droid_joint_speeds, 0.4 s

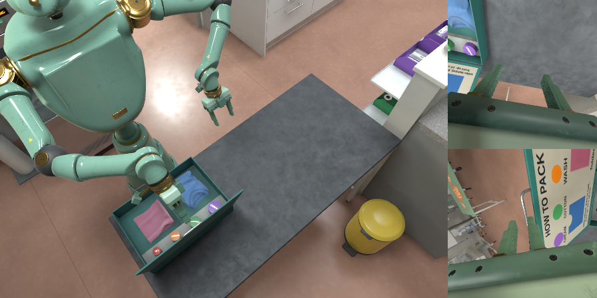R joints 73 7 -73 62 62 -85 -10, 653 -47 461, 62 -1 -78, -78 -1 -62, 19. L joints 57 75 -97 125 53 -64 -93, 347 335 303, 38 0 -93, 0 100 0, 69. Torso joints 635. Base. Camera 1017 -96 1398, -43 26 -86, 62 78 -8

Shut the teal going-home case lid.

[-0.01, -0.14, 0.00, -0.39, -0.02, 0.24, -0.24, 0.86, 0.00, 0.00, 0.00, 0.00, 0.00, 0.00, 0.01, 0.38, 0.000, 0.000, 0.000, 0.000]
